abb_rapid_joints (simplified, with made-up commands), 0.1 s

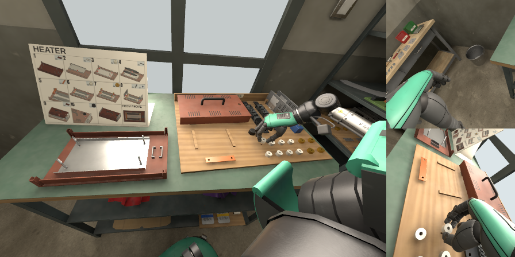R joints 115 132 -106 108 -69 70 117, 258 -538 49, 0 0 -100, 83 56 0, 14, tips 15 32 124, 23 62 126, 6 61 125, -10 40 60, -21 40 54. L joints 88 111 -70 137 68 -75 62, 377 424 166, -1 0 -100, -85 -52 1, 96, tips 15 12 123, 21 -106 124, 4 -106 125, -13 -107 122, -28 -104 102. Torso joints 216. Base. Head -35 37. Camera 139 -50 448, 55 -46 -70, -57 -82 9
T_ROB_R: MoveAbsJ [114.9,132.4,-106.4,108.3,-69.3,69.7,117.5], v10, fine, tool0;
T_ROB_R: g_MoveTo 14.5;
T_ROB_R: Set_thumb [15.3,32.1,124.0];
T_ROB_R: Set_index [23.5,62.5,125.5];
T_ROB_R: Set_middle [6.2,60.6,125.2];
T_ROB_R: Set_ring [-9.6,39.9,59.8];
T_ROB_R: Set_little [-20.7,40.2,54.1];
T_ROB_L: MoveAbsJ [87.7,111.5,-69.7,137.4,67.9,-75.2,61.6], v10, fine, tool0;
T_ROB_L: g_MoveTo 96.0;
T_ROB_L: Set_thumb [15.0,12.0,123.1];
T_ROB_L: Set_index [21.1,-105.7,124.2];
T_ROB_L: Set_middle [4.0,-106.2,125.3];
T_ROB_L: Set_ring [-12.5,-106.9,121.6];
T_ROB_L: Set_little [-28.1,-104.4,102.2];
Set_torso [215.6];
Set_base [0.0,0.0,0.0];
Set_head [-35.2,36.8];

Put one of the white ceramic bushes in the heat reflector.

T_ROB_R: MoveAbsJ [113.7,131.9,-101.2,116.3,-69.8,70.6,126.1], v400, fine, tool0;
T_ROB_R: g_MoveTo 0.2;
T_ROB_R: Set_thumb [16.0,39.6,122.0];
T_ROB_R: Set_index [22.9,58.8,123.8];
T_ROB_R: Set_middle [6.1,57.0,123.5];
T_ROB_R: Set_ring [-9.7,40.4,58.0];
T_ROB_R: Set_little [-20.5,40.2,53.0];
T_ROB_L: MoveAbsJ [87.7,111.5,-69.7,137.3,68.0,-75.1,61.5], v10, fine, tool0;
Set_base [0.1,0.0,0.0];
